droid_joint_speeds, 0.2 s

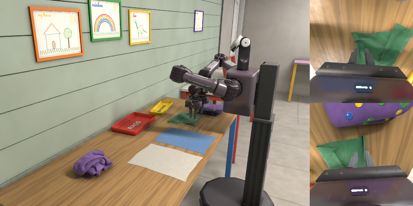R joints 111 35 -110 128 -71 7 92, 356 -98 835, 1 4 -100, -100 1 -1, 22. L joints 109 24 -107 123 -71 8 98, 355 41 836, 2 -4 -100, 100 0 2, 22. Torso joints 611. Base. Camera -280 1641 1486, 49 -82 -31, -86 -51 0

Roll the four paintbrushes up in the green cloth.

[-0.13, -0.17, -0.08, 0.00, -0.02, -0.14, 0.13, 0.80, -0.12, -0.21, -0.07, -0.07, -0.03, -0.07, 0.11, 0.80, 0.000, 0.000, 0.000, 0.00]
